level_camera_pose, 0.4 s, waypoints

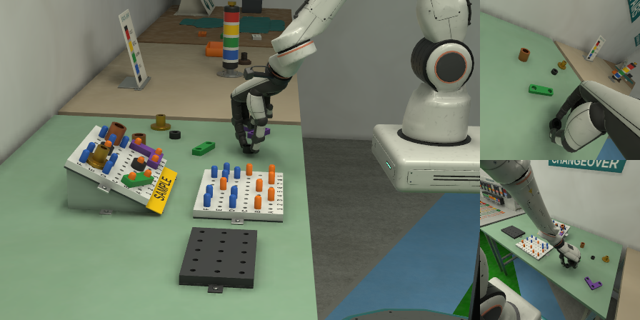R 39 561 1881, 1 100 0, -57 0 82, 12, tips 21 41 177, 22 87 178, 9 62 104, -14 58 92, -30 55 84. Camera 591, 1 31 95, 100 -3 0
R510640720501600500443500582012t500500500i500500500m500500500r500500500l500500500

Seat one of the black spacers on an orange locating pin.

R507628707500600500442500581000t501519495i502483495m500500493r500500493l501501494
